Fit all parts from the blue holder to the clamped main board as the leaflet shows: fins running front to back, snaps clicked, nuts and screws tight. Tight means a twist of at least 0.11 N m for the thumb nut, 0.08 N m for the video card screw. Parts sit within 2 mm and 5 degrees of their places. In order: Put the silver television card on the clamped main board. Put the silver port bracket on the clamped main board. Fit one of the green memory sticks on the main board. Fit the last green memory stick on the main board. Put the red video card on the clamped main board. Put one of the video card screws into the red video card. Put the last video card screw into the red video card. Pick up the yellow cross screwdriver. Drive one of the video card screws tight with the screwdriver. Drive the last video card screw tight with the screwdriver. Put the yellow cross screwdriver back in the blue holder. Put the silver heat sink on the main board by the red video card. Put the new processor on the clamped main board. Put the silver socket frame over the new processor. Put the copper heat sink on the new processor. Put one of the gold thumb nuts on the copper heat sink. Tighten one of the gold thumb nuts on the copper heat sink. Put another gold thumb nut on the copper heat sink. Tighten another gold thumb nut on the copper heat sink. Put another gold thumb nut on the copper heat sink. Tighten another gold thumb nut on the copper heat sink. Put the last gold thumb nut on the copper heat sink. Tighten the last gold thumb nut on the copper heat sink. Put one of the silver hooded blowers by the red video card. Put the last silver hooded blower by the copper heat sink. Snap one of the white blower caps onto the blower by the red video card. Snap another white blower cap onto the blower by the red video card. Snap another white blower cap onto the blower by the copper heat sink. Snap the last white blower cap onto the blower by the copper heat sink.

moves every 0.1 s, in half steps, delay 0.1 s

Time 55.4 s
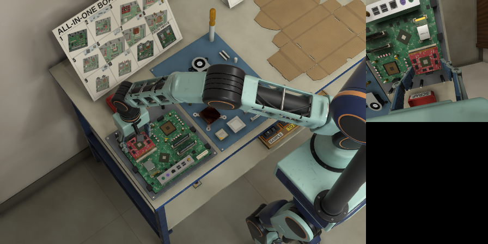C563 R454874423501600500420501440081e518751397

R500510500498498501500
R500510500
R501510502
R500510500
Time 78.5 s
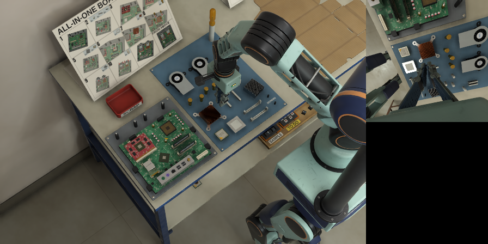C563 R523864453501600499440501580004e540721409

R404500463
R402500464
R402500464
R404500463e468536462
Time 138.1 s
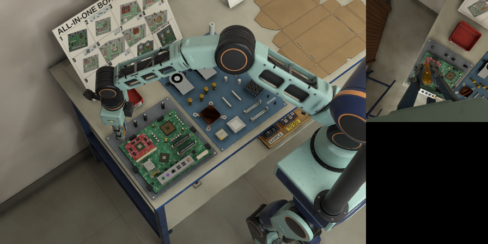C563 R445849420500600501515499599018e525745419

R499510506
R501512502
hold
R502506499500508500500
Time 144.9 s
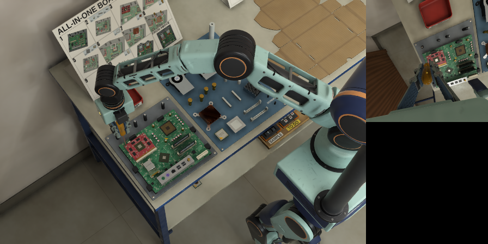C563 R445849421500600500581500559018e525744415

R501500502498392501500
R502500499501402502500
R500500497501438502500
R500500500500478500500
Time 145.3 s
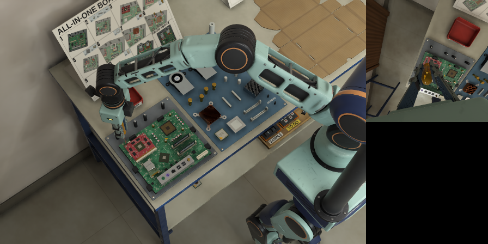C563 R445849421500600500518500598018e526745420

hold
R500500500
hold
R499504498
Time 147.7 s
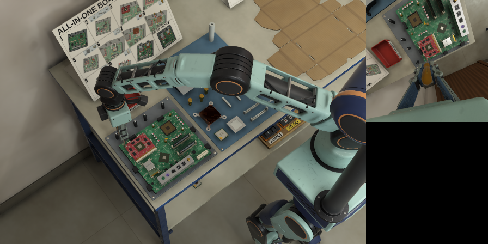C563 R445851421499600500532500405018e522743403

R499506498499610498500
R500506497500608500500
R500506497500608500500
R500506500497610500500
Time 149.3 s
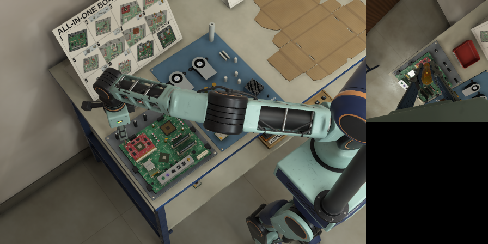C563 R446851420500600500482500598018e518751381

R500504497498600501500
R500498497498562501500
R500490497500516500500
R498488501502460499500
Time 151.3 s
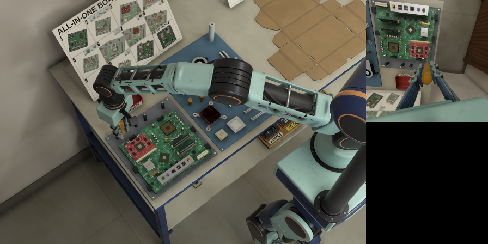C563 R445849421500600500456500410018e521744396

R502500499501392502500
R500500500502392499500
R498500501500394500500
R500500500500394500500
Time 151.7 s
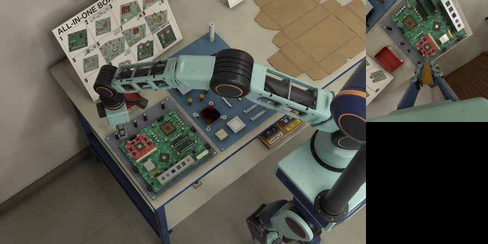C563 R445849420500600500536500407018e522743401

R502498499501394502500
R500498500501392502500
R498500501500394500500
R500502500500394500500
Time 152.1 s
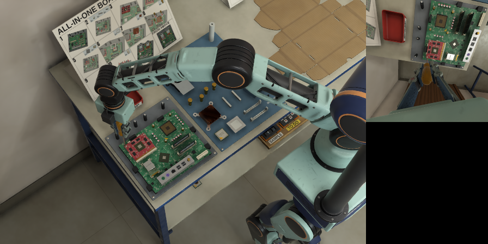C563 R445849420500600500593500463018e523742407

R500500500500396500500e503504518
R502500499501392502500
R502500499501392502500
R500500500501392502500
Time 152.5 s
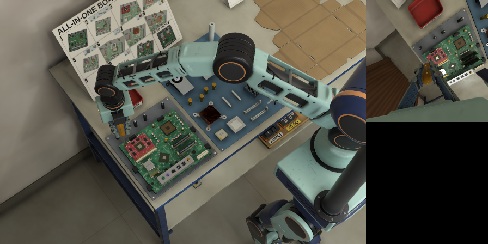C563 R445849420500600500591500542018e524743412

R500500500500392500500
R500500500500392500500
R500500500500402500500
R500500500500440500500
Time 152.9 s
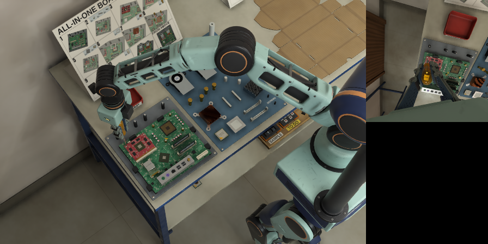C563 R445849421500600500533500594018e525745418

R500500500500478500500
hold
R500500500500500500500
hold
R497504500
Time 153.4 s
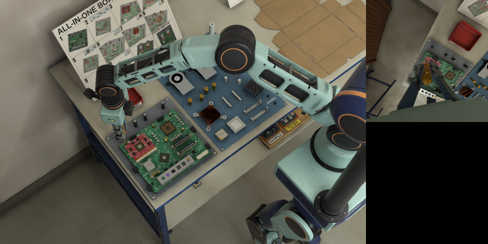C563 R445849421500600500515500599018e525745420

R496508501
R498512501
R501510502
R501506502
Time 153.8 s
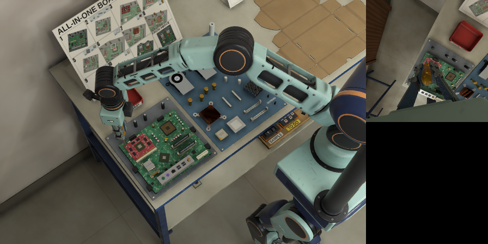C563 R444851421500600500515500599018e525747420

R503506500500506500500
R503506500500544500500
R503506500500586500500
R503506500499606498500
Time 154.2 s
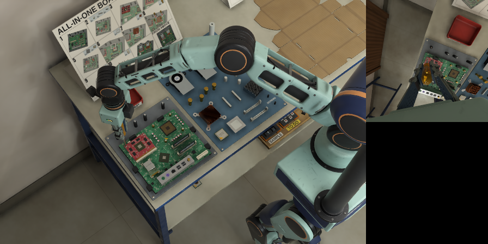C563 R445851421499600500536501593018e525746419

R500506497500610497500
R500506497500608497500e490496465
R500506497499606498500
R499506498499608498500
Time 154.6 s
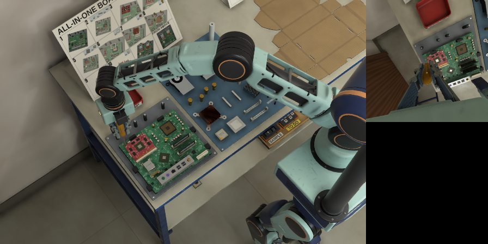C563 R445851421500600500593500537018e524744414

R500506500499608498500
R500506497500610500500
R500506497500608500500
R500506497500610500500
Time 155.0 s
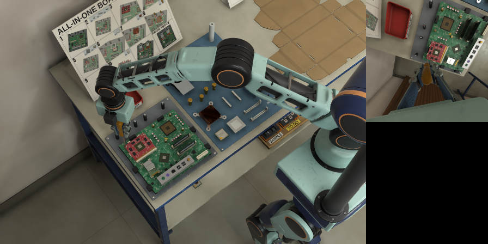C563 R445851421500600500590501457018e523743408

R500506500499608498500e494504469
R500506500499608498500
R500506497499608498500
R503500498500606500500
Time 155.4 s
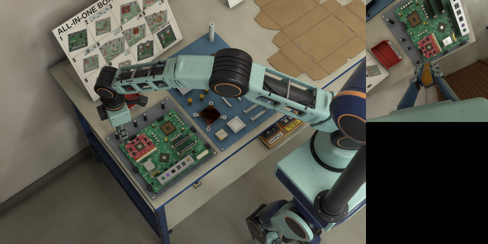C563 R445852421500600500530500405018e522744402

R502500499500608500500
R502500499499606498500
R500500497499606498500e494508469
R503500500497608500500
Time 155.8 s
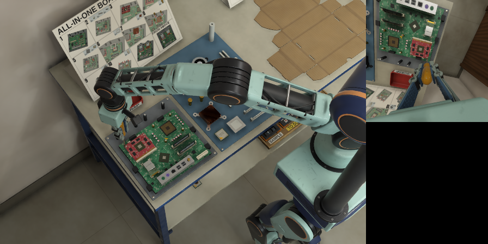C563 R445852421500600500451500413018e521744397

R503500500497606500500
R502500499499608498500
R500500497499606498500
R500500497499608498500e494516469
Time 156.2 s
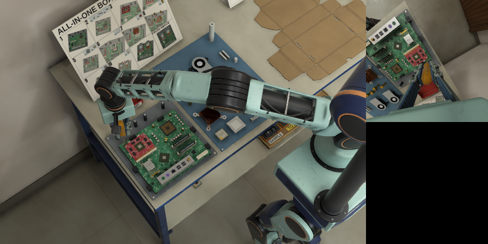C563 R445852421499600500403499476018e520746391

R500502497499606498500
R500502497499606498500
R502502499497606500500
R502502499497606500500
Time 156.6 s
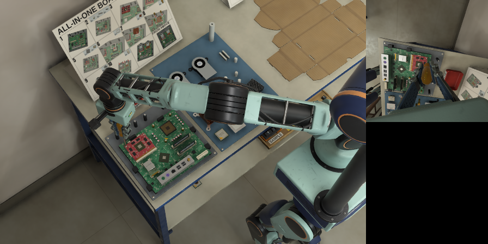C563 R445852420499600500416499555018e519749385

R502502496499606498500
R501502494499608498500
R502502496497608500500e493522478
R500502497494608499500
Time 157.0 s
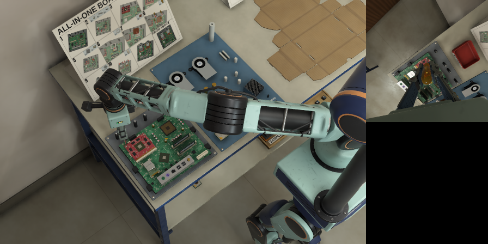C563 R445852421499600501483499599018e518751380

R500500493497598500500
R499492496497560500500
R498484494497512500500
R499486496497456500500
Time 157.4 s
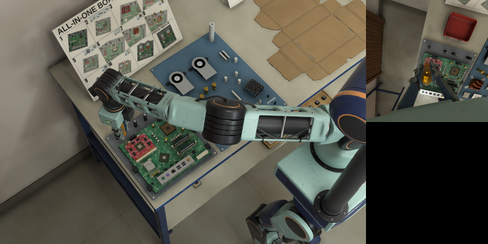C563 R445851420500600501539499592018e517755377

R501496502500414500500
R500500503500398500500
R500498503500394500500e505486516
R501498502500394500500
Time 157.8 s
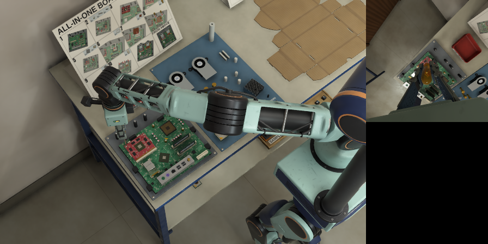C563 R445850420500600500476500597018e518751380

R503500500501396502500
R500500500503392500500
R498498501502394499500
R501498502500394500500
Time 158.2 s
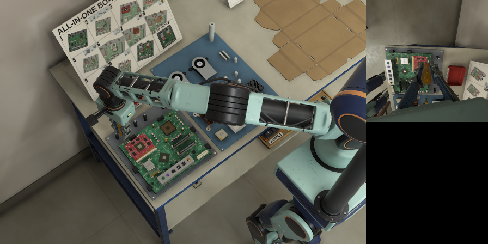C563 R446850420500600500413500550018e519748384

R501500502500392500500
R498500501500394500500e505494516
R497500500502392499500
R500500500502394499500
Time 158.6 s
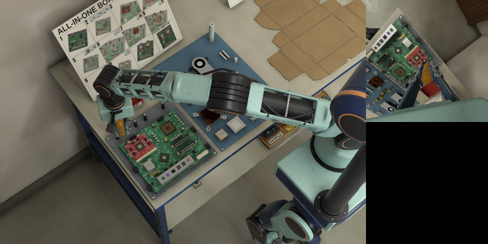C563 R445850420500600500405500470018e520746389

R501498502501394502500
R501500502500392500500
R498500501500394500500
R498500501500394500500
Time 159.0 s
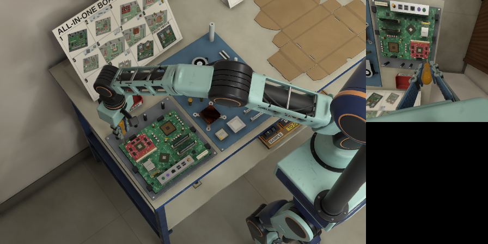C563 R445850421500600500456500410018e521744395

R500500500501392502500
R500500500501392502500
R500500500500392500500
R498498501500392500500
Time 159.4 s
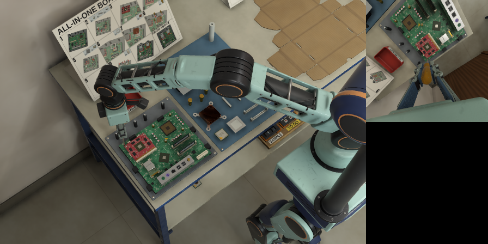C563 R445850421500600500536500407018e522743401

R500500500501394502500e503498518
R500500500501392502500
R500500497503392500500
R500500500503394500500
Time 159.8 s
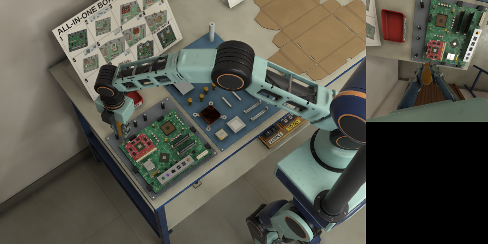C563 R445850421500600500592500462018e523743406

R500500500500392500500
R500498500500394500500
R500500500500394500500
R502500499501394502500
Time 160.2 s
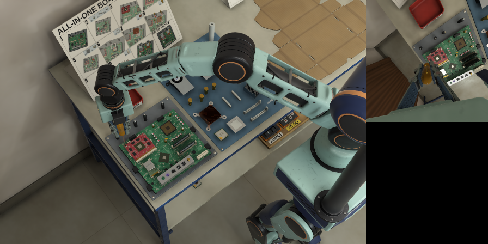C563 R445849421500600500591500542018e524743412

R502500499501394502500
R500500500500394500500
R500500500500400500500
R498500501500438500500
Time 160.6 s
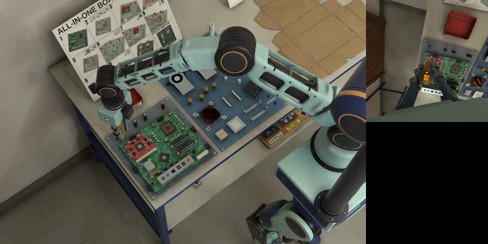C563 R445850421500600500533500595018e525745418

hold
hold
hold
R500504500
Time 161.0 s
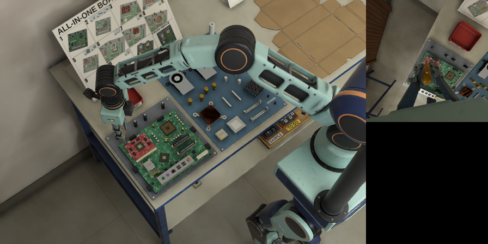C563 R445849421500600500515500599018e525746420

R499508498
R499512498
R500512500
hold
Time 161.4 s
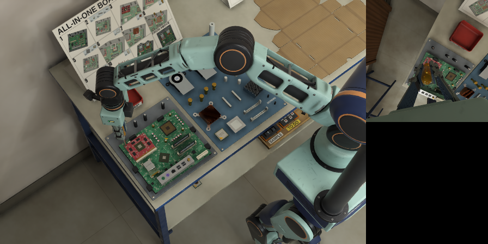C563 R445851420500600500515500599018e525746420

R503508500500506500500e501496494
R503508500500546500500e498492484
R501508502499588498500e496494478
R501508502499606498500
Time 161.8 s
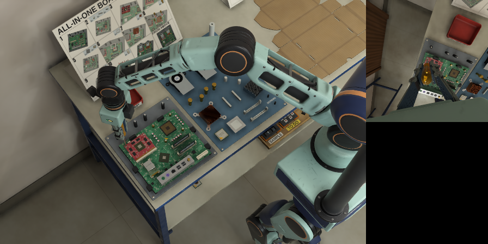C563 R445851421499600500538501593018e525745418

R500508500500612497500
R500508500500610497500
R502508499499612498500
R503508498500612500500
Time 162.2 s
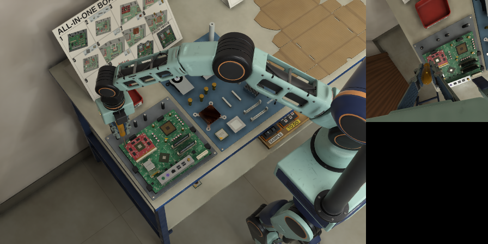C563 R445851421500600500594500534018e524744413

R502508499499610498500
R500508497499610498500
R500508497499612498500
R499508498499612498500e493504465
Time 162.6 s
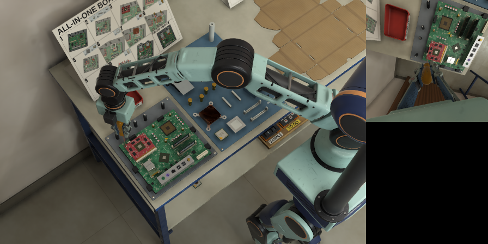C563 R445851421500600500588500453018e523743408

R500508500497606500500
R500508497500586500500
R499508498500564500500
R499508498500556500500
